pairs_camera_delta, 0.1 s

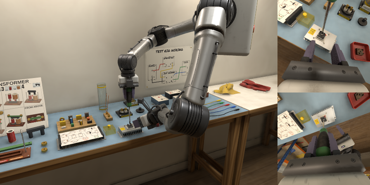R -51 14 1087, 2 95 32, 98 -9 19, 29. L 4 152 1088, -59 31 75, 71 -24 66, 47. Base. Camera 1398, -2 -95 -32

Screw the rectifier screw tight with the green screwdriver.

R: position x=+0 y=+0 z=+0 rotation rx=-0.5 ry=-25.1 rz=-8.6 grip=-29 | L: position x=+0 y=+0 z=+0 | base forward=+0 left=+0 turn_left=+0.0
